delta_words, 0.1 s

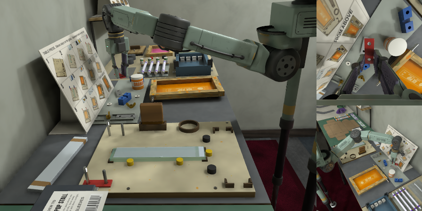R -185 349 1109, -1 100 0, 85 0 53, 23. Base. Camera 454, -3 42 91, 100 7 0

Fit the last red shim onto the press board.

R right 5 near 51 ccw 9 close 9 B500500500
